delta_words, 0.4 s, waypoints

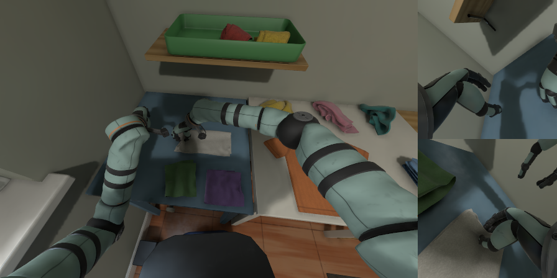R -110 515 359, 0 100 1, -100 0 7, 16, tips 14 30 101, 17 55 103, 3 61 103. L -223 394 353, -11 93 36, 29 37 -88, 44, tips 12 -11 105, 18 -68 105, 3 -68 106. Base. Head -3 41. Camera 1265, 1 82 58, 100 -1 0

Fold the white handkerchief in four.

R left 3 down 1 away 1 close 3t499498502i500499501m500496501 L right 0 open 1t500500500i500500500m500500500 B500500500
